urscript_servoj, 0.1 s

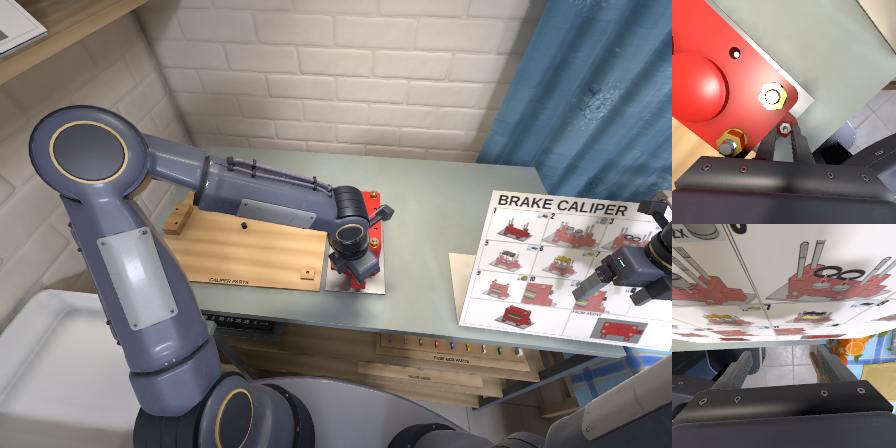R joints -32 18 -69 97 1 65 -42, 383 -420 967, 0 1 -100, 12 -99 -1, 92. L joints 6 34 45 117 -51 53 25, 382 38 890, 12 -11 -99, -71 -71 0, 20. Torso joints 453. Base. Head 12 50. Camera 48 15 1462, 62 13 -77, 20 -98 0
servoj([-0.5550, 0.3189, -1.2105, 1.6920, 0.0199, 1.1301, -0.7389]) # right
rq_move(42) # right
servoj([0.1125, 0.5962, 0.7903, 2.0360, -0.8903, 0.9263, 0.4337]) # left
rq_move(207) # left
set_torso([0.453])
set_base([0.000, 0.000, 0.0000])
set_head([0.2032, 0.8782])

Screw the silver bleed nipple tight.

servoj([-0.5537, 0.3195, -1.2098, 1.6935, 0.0207, 1.1283, -0.7398]) # right
servoj([-0.0528, 0.5672, 0.6505, 2.0397, -0.8921, 0.9201, 0.9692]) # left
set_base([0.000, 0.000, 0.0001])
